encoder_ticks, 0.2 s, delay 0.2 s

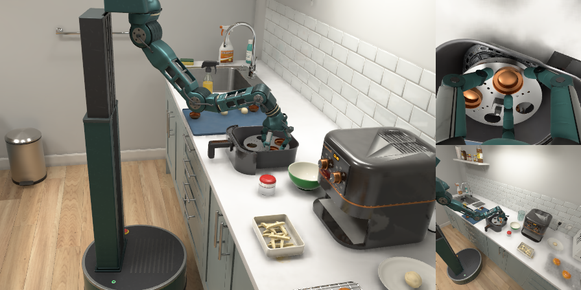R joints 25 39 73 16 -76 156, 602 -211 76, 0 0 -100, -100 0 0, 62, tips 0 -38 152, 34 20 152, -34 20 152. Torso joints 754. Base. Camera 255 -1823 878, 7 90 -44, 100 -5 5
2333,2497,2884,2231,1179,3828,62,0,-38,152,34,20,152,-34,20,152,754,0,0,2048

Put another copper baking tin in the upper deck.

2325,2494,2970,2234,1095,3842,62,0,-39,152,33,19,152,-35,20,153,754,0,0,2048
